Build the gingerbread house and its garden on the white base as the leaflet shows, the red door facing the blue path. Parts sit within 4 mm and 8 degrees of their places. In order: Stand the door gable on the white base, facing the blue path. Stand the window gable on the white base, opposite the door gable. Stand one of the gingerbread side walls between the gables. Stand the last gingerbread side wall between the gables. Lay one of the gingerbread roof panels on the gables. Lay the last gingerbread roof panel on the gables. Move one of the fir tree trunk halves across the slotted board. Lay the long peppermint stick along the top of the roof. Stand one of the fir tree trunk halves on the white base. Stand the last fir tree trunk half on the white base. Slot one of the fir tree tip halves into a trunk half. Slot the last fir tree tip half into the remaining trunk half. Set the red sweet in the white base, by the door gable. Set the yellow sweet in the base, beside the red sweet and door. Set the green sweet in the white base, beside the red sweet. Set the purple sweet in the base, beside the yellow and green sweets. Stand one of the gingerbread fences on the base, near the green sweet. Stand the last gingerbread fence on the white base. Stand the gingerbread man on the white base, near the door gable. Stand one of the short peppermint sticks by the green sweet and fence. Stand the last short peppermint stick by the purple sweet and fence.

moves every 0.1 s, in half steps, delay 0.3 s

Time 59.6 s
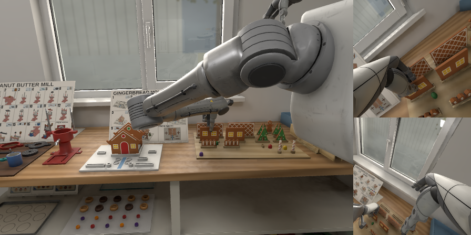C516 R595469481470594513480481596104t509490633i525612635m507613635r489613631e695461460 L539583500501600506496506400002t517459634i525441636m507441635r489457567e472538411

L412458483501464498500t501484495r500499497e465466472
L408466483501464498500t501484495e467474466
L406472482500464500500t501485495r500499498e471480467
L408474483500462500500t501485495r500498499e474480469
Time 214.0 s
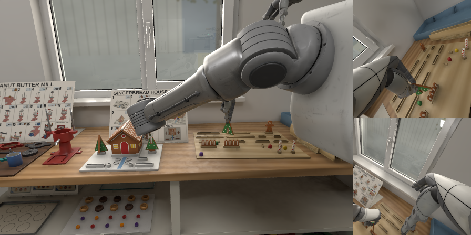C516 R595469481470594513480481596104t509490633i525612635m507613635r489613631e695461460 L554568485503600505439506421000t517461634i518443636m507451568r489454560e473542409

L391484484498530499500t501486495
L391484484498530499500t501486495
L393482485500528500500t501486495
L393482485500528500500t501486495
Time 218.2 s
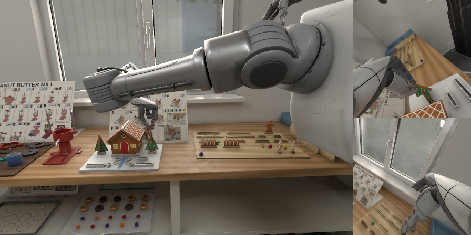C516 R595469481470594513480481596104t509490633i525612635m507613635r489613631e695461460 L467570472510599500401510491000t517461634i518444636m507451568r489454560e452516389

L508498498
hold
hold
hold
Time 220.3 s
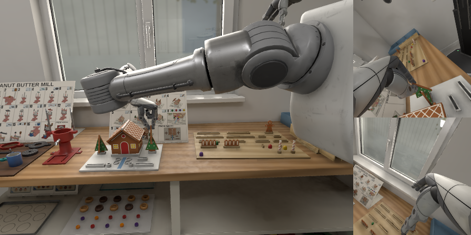C516 R595469481470594513480481596104t509490633i525612635m507613635r489613631e695461460 L468570472513599501402513485000t517460634i518443636m507451568r489454560e451517386

L502498497501494498500t504487495
L501498498501496498500t504487495
L501498498501496498500t504486496
L501498498501496498500t504486496
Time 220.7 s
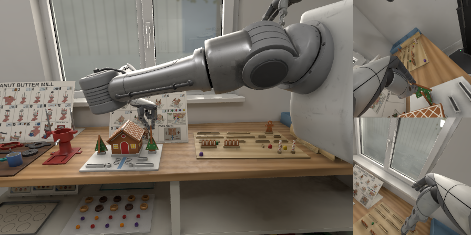C516 R595469481470594513480481596104t509490633i525612635m507613635r489613631e695461460 L468571472514599502403514482000t517460634i518443636m507451568r489454560e451517385

L502502497t504486496
L504506498500498500500t504486495
L504510498t504486495
L503514499t504486495
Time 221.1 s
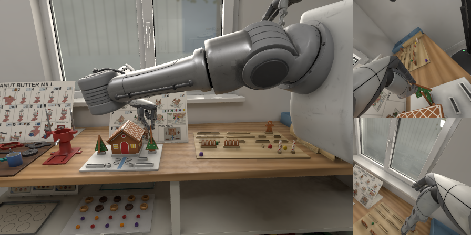C516 R595469481470594513480481596104t509490633i525612635m507613635r489613631e695461460 L467571472515599503403515479000t517461634i518443636m507451568r489454560e451517384

L501520498t504486495
L501526498t504486495
L504532498t504487496
L503524499t504487496
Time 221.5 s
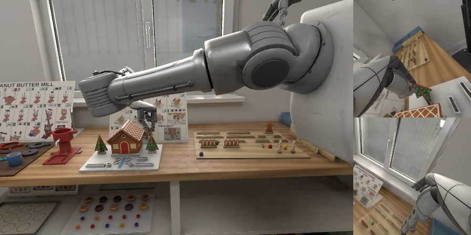C516 R595469481470594513480481596104t509490633i525612635m507613635r489613631e695461460 L467573472515599503404515479000t517460634i518443636m507451568r489454560e451518384

L502512497t504487496
Lt504487495i503515494
Lt504487495
Lt504487495
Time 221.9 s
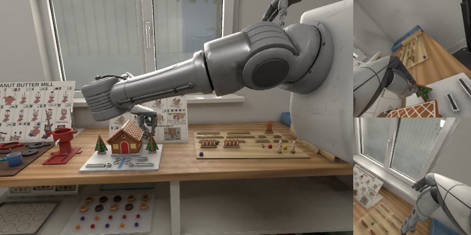C516 R594469482470595513480481596104t509490633i525612635m507613635r489613631e695461460 L467579472515599503404515479000t517460634i518443636m507451568r489454560e452521385

Lt504487496
L503498499t504487496
L503498499500502500500t504487496
L503498499500508500500t504487496
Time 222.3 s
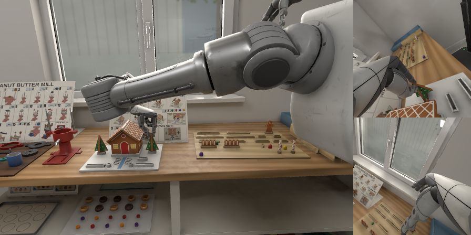C516 R595469481470594513480481596104t509490633i525612635m507613635r489613631e695461460 L467579472515599503404515479000t517460633i519443636m507451568r489454560e452522385

L503498499500514500500t504487496
L503498499500514500500t504487496
L503498499500512500500t504487496
Lt504487496
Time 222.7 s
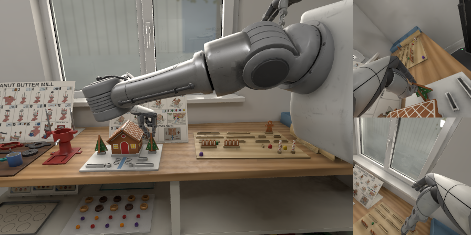C516 R595469481470594513480481596104t509490633i525612635m507613635r489613631e695461460 L467579472515599503403515482000t517460633i519443636m507451568r489454560e452522386

Lt504487496
Lt504487496
Lt504487496
Lt503491497i501511496
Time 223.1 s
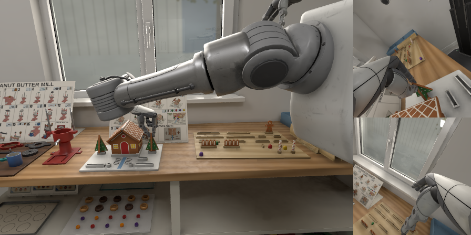C516 R595469481470594513480481596104t509490633i525612635m507613635r489613631e695461460 L468579472516599501402516489000t517460634i519443636m507451568r489454560e453522389

Lt501497499i500503499
L504500498t500501500i500499500
hold
Lt500501500
Lt500501500i500499500
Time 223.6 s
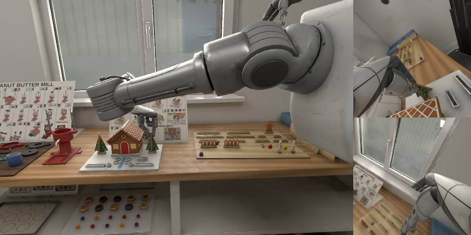C516 R595469481470594513480481596104t509490633i525612635m507613635r489613631e695461460 L468579472516599501402516489000t517461634i518442636m507451568r489454560e453522389

L501498498t500503500i500497500
L501496498t499508500i499490499m500501504r500501504
L501490498t498513500i498485498m500501505r500501506
L501478498t498512500i498486499m500501508r500501506
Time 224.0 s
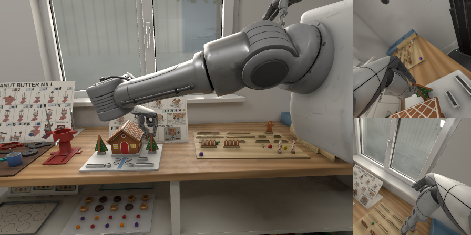C516 R595469481470594513480481596104t509490633i525612635m507613635r489613631e695461460 L468580472516599501402516489001t516463634i519440636m507451568r489454560e453522389

L504466498t498510500i498489500m500501506r500501506
L522456499497496501500t499505500i499495501m500499504r500501505e495478501
L547454500496492500500t500501500m500500502r500501504e493478496
L577470504494488499500m500500502e497494493
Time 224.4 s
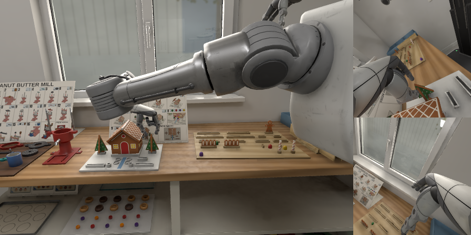C516 R594469481470594513480481596104t509490633i525612635m507613635r489613631e695461460 L467577472516599501402516489020t514475634i517426635m507453574r489455566e453522389

L599488505494486499500t500498500m500501503e500504500
L608502506492484498500m500500502
L608508506492484498500m500500502r500500501
L609512504492484498500
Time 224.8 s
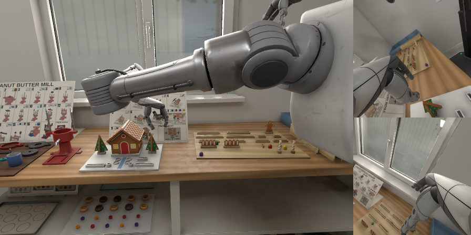C516 R595469481470594513480481596104t509490633i525612635m507613635r489613631e695461460 L479570473515599499403515482024t514478634i516422636m507453578r489456571e452518387

L609514504494484499500
L610514507494484499500
L610514507492484498500e518520529
L610512507492484498500
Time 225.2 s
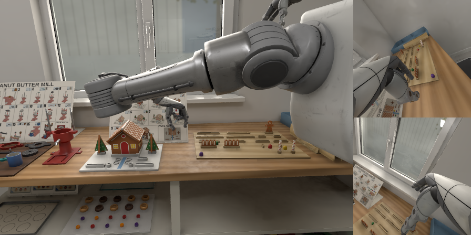C516 R595469481470594513480481596104t509490633i525612635m507613635r489613631e695461460 L502572475516598494406514470023t514477634i516422636m507453580r489456571e452520388

L608512506494484499500
L609514504494484499500
L609514504494484499500
L608514506494484499500
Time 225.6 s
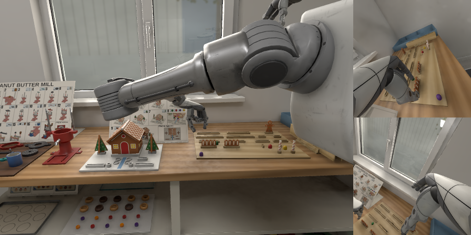C516 R595469481470594513480481596104t509490633i525612635m507613635r489613631e694461460 L528576477518598489411512457023t514477634i516422636m507453580r489456572e457526395

L610514507494484499500
L610514507495484497500
L608514506494484499500
L608514506494484499500
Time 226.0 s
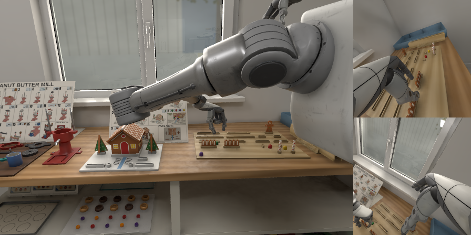C516 R595469481470594513480481596104t509490633i525612635m507613635r489613631e694461460 L548579478520597486415509447023t514477634i516422636m507453580r489456572e462531402

L608514506494484499500
L608516506494484499500
L608516506494484499500
L605518504496484500500
